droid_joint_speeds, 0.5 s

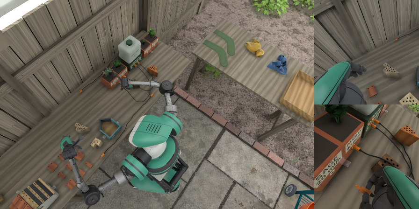R joints 107 50 -80 94 -110 102 -48, 618 -254 75, 20 35 -92, 6 -94 -34, 1, tips 18 36 106, 18 58 108, 6 45 63, -10 43 56, -22 42 51. L joints 112 75 -47 102 95 -99 33, 490 336 307, -1 -23 -97, -100 1 1, 96, tips 15 12 123, 21 -106 124, 4 -106 125, -13 -107 122, -28 -104 102. Torso joints 124. Base. Camera -62 334 1678, 20 -37 -91, -78 -62 8

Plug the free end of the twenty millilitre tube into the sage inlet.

[-0.01, 0.00, 0.00, -0.02, 0.00, -0.01, 0.02, 1.00, 0.000, 0.000, 0.000, 0.000, 0.000, 0.000, 0.000, 0.000, 0.000, 0.000, 0.000, 0.000, 0.000, 0.000, 0.000, 0.00, 0.00, 0.00, 0.00, 0.00, 0.00, 0.00, 0.00, 0.000, 0.000, 0.000, 0.000, 0.000, 0.000, 0.000, 0.000, 0.000, 0.000, 0.000, 0.000, 0.000, 0.000, 0.000, 0.000, 0.000, 0.000, 0.000]
